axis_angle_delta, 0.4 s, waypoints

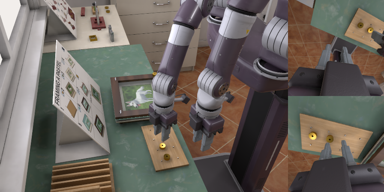R 403 146 64, 0 -1 -100, 44 -90 1, 30. L 322 295 162, 0 -1 -100, 25 -97 1, 30. Base. Camera 620 822 792, -17 -77 -62, -98 21 1

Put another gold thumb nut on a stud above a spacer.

right position: 0.1 2.0 -0.6; rotation: 0.05 -0.02 1.00 8.4
left position: -0.5 3.1 0.7; rotation: 0.02 0.00 1.00 20.1
base: 0.0 0.0 0.0
